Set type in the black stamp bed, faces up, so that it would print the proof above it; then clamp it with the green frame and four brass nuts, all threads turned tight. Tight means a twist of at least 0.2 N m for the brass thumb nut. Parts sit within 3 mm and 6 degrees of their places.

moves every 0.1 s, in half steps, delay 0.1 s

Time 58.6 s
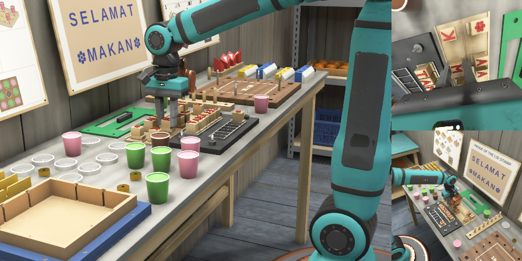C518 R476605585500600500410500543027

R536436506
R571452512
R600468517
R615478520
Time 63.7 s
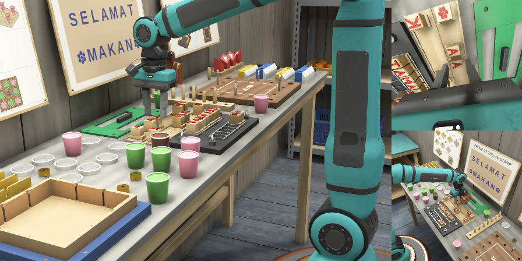C518 R468607598500600500410500543039

R503518499
hold
hold
R500498500500500500479
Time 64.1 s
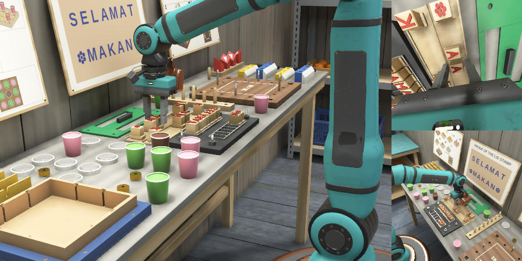C518 R468610598500600500410500543039

R500498500
hold
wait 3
R501484498
R501468498
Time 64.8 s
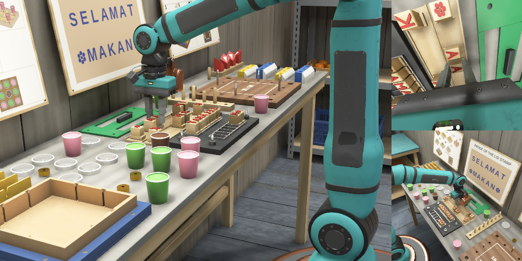C518 R468610599500600500410500543027

R501444498
R508430498
R542436491
R582452484
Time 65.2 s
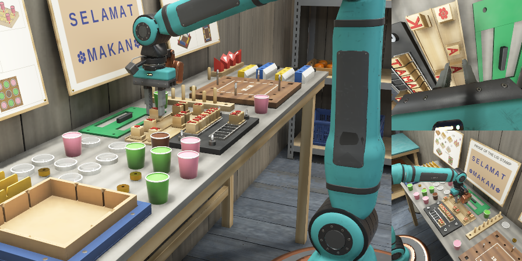C518 R468600598500600500410500543027

R615468479
R630478476
R635484475
R636488473
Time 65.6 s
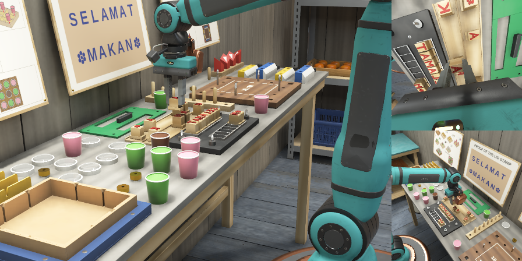C518 R488595595499600500410499543027

R636492473
R633494475
R615500479
R591506484
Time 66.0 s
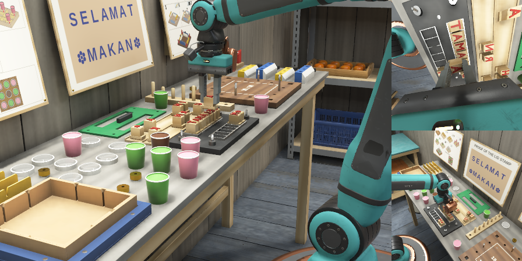C518 R511594591499600500410499543027

R556514490
R528518495
R508514498
hold
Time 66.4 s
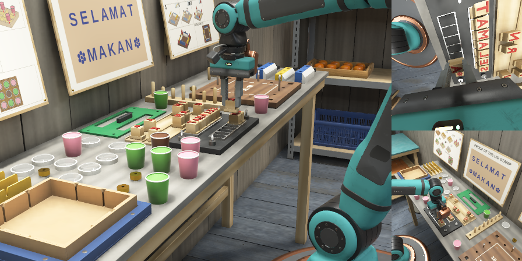C518 R520596589500600500410500543027

hold
hold
R500520500
R500540500
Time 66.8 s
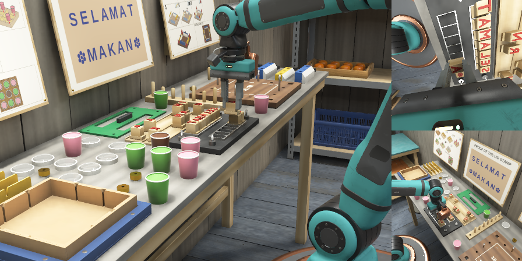C518 R520598589500600500410500543027

R502550501
R503544499
R503532499
R501520498500500500512
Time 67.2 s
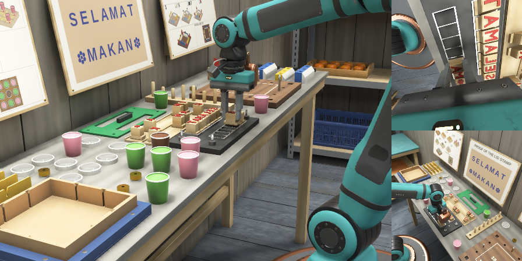C518 R520606589500600500410500543027

hold
hold
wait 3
R503488499
R503476499
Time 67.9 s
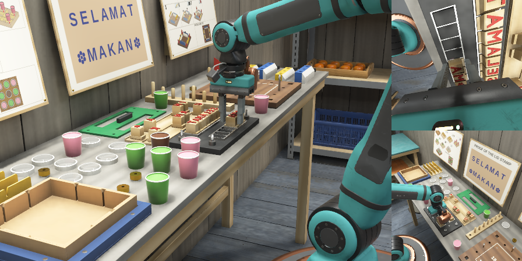C518 R520607589500600500410500543039

R503460499
R495450497
R464454487
R429466475
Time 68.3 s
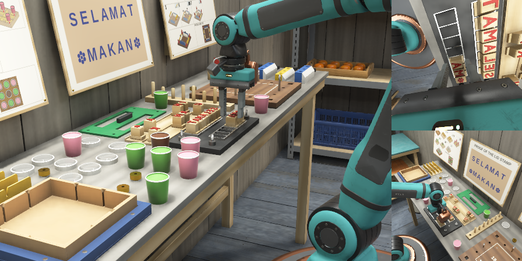C518 R520601589500600500410500543039

R400482462
R385492456
R377498454
R377504454
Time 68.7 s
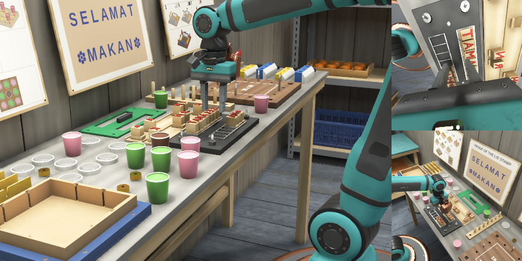C518 R502598582501600500410500543039

R377508454
R379510454
R393512459
R409514466
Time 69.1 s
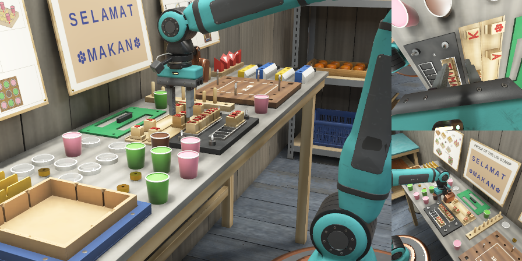C518 R481599575501600500410500543039

R437514474
R459514484
R480510491
hold
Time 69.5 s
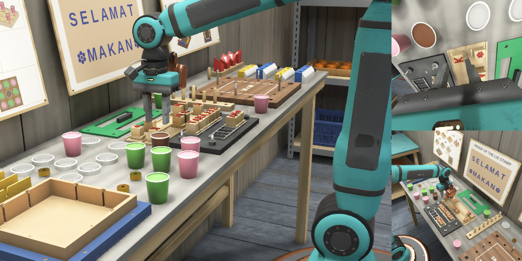C518 R470602571501600500410500543039

hold
hold
R501518498
R501536498
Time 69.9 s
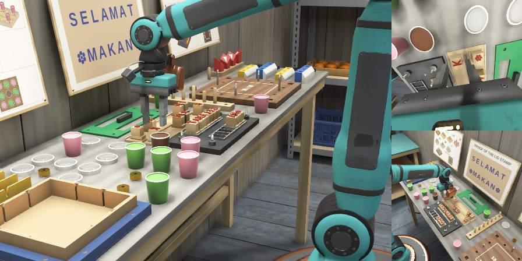C518 R469603570500600500410500543039

R500542500
R502534501
R502518501
hold
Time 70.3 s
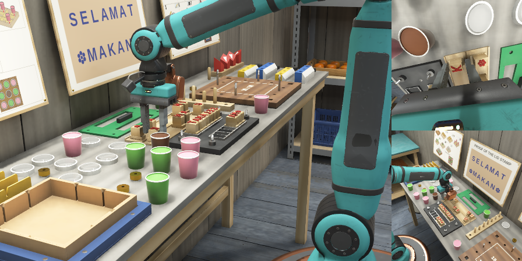C518 R469609570500600500410500543039

hold
R503498499502500501479
hold
hold
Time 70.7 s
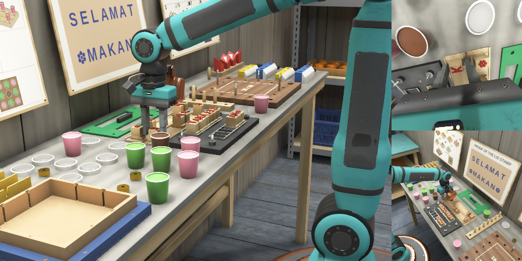C518 R469610570500600500410500543027

hold
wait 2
R501484498
R501468498
R501444498
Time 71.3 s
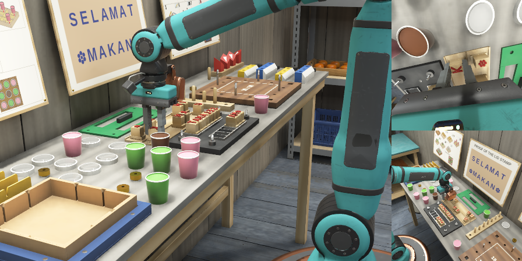C518 R469608570500600501410500543027

R508430502
R538436510
R576452519
R605468529
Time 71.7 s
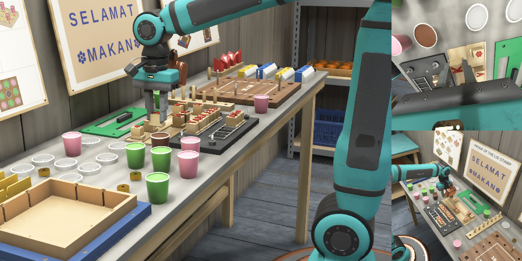C518 R474597572499600500410499543027

R619478532
R624486532
R626488533
R628492533
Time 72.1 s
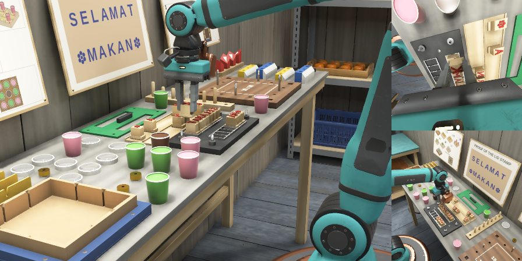C518 R495594578499600500410499543027

R626496533
R608500528
R584506522
R552514513
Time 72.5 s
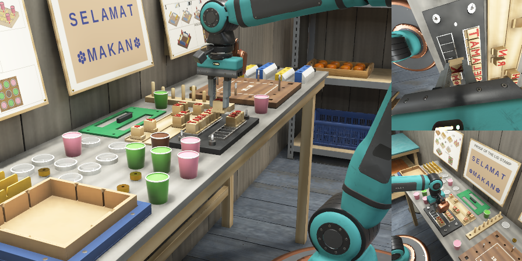C518 R515594583499600500410499543027

R526518507
R508514502
hold
hold
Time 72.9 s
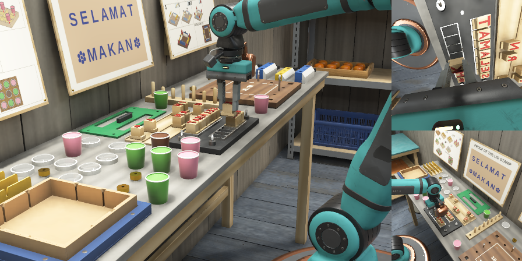C518 R518597584500600500410500543027

hold
R500520500
R500542500
R502552501
R503544499
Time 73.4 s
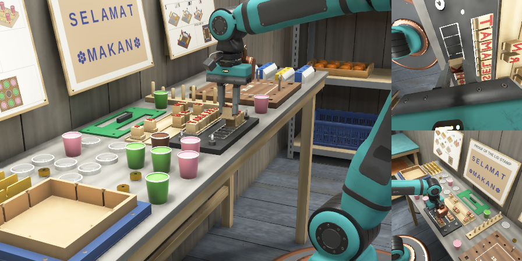C518 R517602584500600500410500543027

R503530499
R501518498500500500512
hold
hold
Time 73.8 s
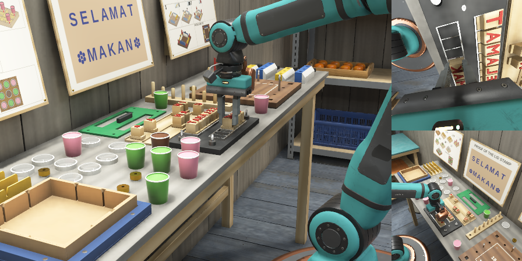C518 R518607584500600500410500543039

R503500499
hold
hold
hold
R500486500
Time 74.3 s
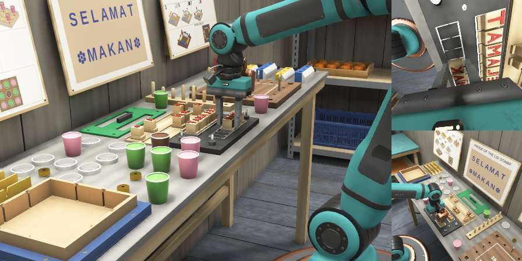C518 R518607584500600500410500543039

R500474500
R501458498
R496452500
R465454506
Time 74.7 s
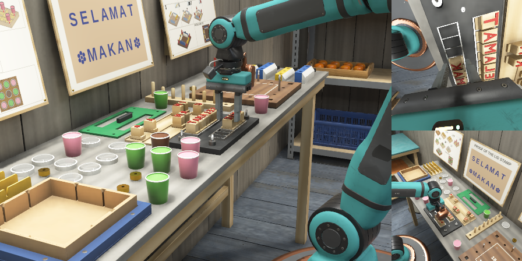C518 R517602584500600500410500543039

R425466511
R394482514
R378494517
R374500517
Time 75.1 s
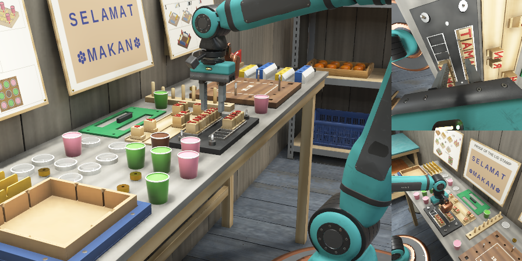C518 R502597586500600500410500543039

R372504516
R372508516
R374510517
R388512516
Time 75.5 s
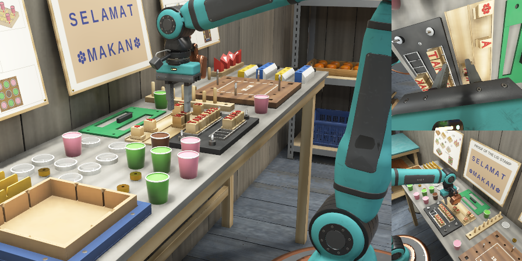C518 R479599589501600500410500543039

R406514512
R433514509
R458514506
R480508503
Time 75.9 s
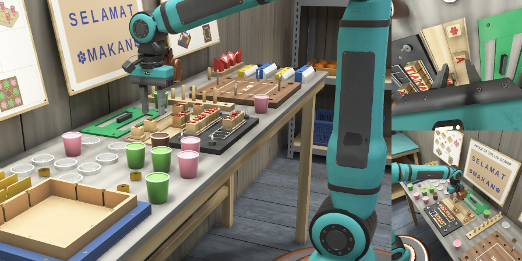C518 R465602591500600500410500543039

R493502501
hold
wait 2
R503518499
R503536499
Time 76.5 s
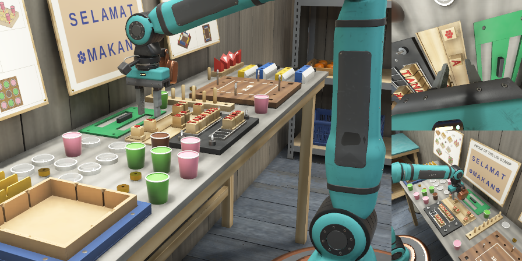C518 R464602591500600500410500543039

R503544499
R501534498
R501518498
hold
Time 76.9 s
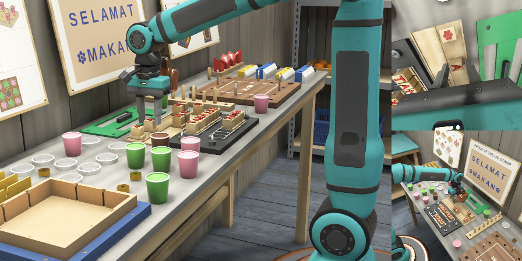C518 R464609591500600500410500543039

hold
R503498499500500500479
hold
hold
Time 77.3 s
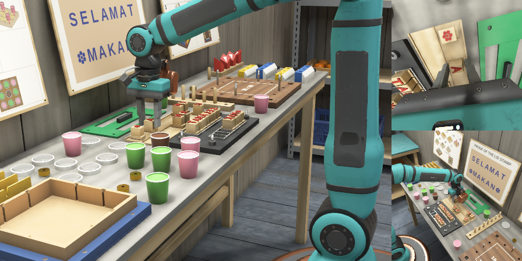C518 R464610591500600500410500543027

hold
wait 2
R500484500
R500468500
R501444498
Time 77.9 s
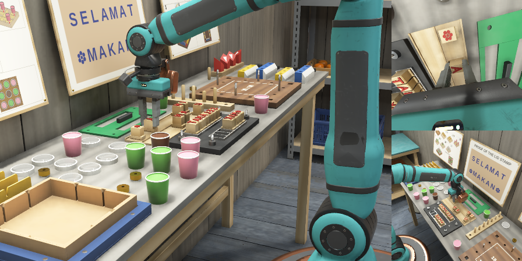C518 R464608591500600500410500543027

R508432498
R541436488
R580452480
R612468471
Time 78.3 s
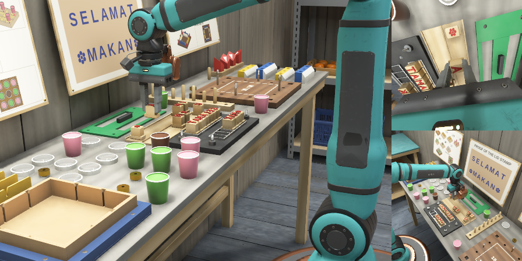C518 R470598590500600500410500543027

R626478467
R630484467
R630488467
R633490466
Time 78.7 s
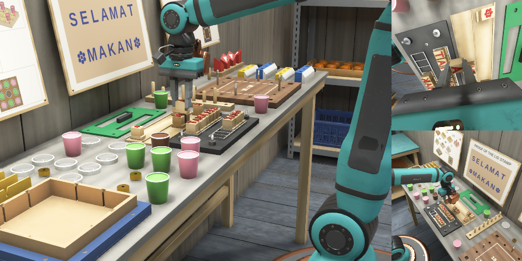C518 R492594584499600500410499543027

R630494467
R612500471
R588506478
R552514485
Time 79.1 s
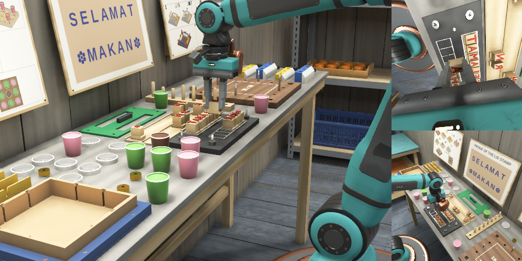C518 R512594579499600500410499543027

R524518493
R508514498
hold
hold
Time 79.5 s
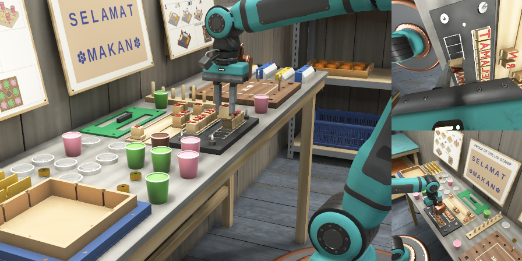C518 R515597578500600500410500543027

hold
R500520500
R500542500
R500552500
R501544498499500502500
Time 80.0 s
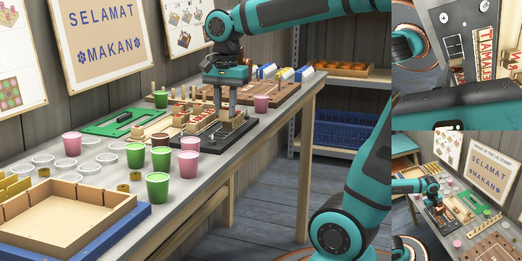C518 R515602578500600500410500543027

R501530498
R503518499500500500512
R503508499
hold
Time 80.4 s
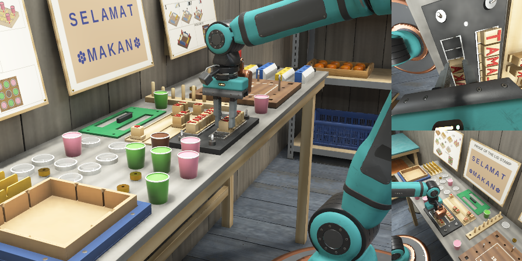C518 R515607578500600500410500543039

hold
hold
hold
R500488500
R500476500
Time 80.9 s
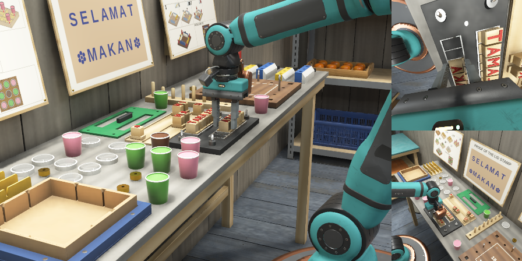C518 R515607578500600500410500543039

R501460498
R499450502
R473454519
R444466540
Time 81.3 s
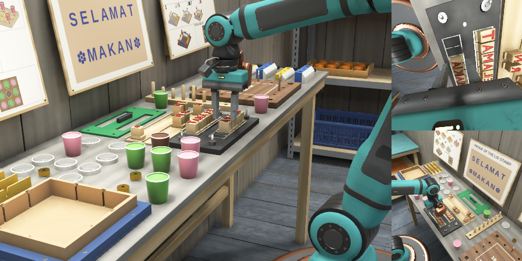C518 R514599579500600500410500543039

R419484556
R408496563
R406504567
R407510565
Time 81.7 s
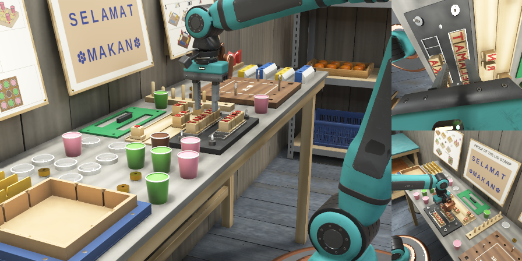C518 R498598590500600500410501543039

R418512557501500503500
R430514548
R452516533
R469514522
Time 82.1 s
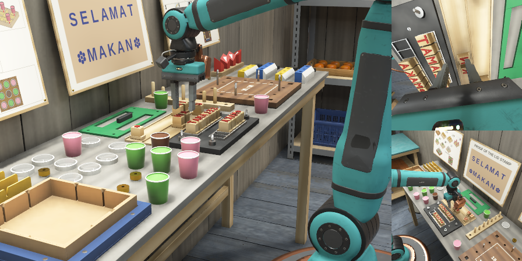C518 R485601599500600500410500543039

R485510510
hold
hold
hold
R503518499
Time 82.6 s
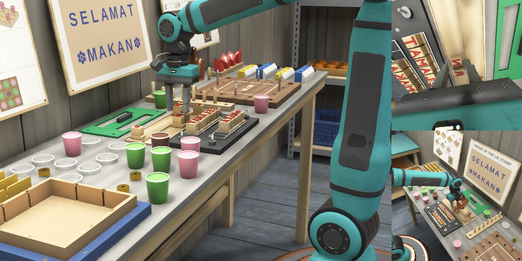C518 R483602600499600500410499543039

R503536499
R503542499
R501534498
R501518498
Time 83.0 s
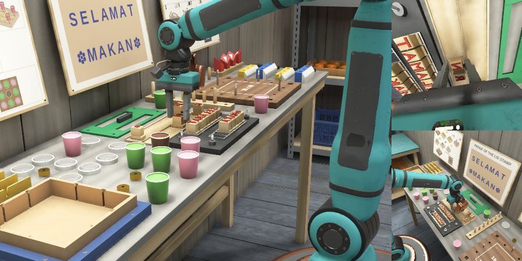C518 R483609600499600500410500543039

hold
hold
R503498499500500500479
hold
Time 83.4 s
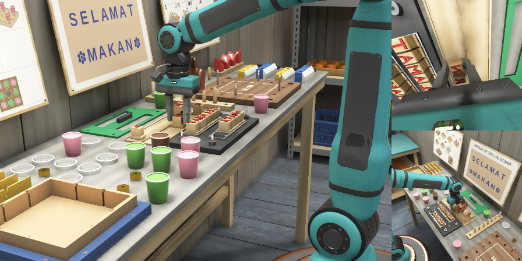C518 R483610600499600500410499543033

hold
R501498498
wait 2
R501484498
R501468498
R501444498
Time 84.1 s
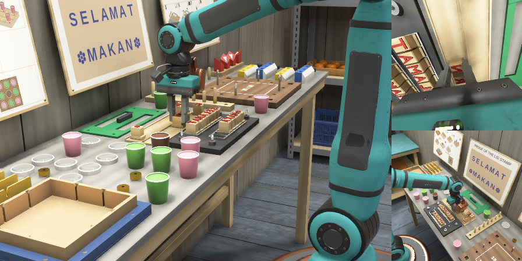C518 R483609600499600500410500543027

R506430494
R529434473
R559448448
R583464425
